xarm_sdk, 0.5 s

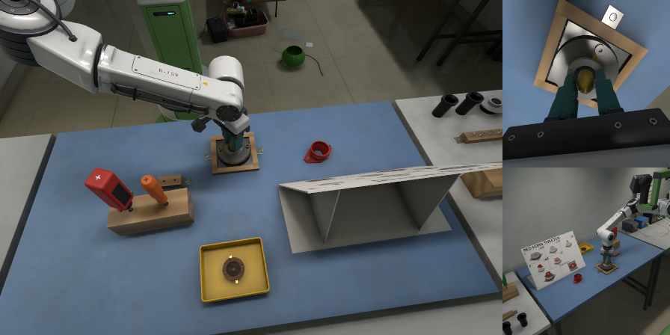R 672 228 56, 0 0 -100, -79 -61 0, 28. Base. Camera 1116 232 638, -52 6 -85, 12 99 -1
arm.set_servo_cartesian([672.2, 228.3, 56.3, -180.0, 0.0, -52.3])
arm.set_gripper_position(251)
base.move(0.0, 0.0, 0.0)

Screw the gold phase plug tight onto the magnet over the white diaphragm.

arm.set_servo_cartesian([672.5, 228.2, 55.8, -180.1, -0.1, 11.4])
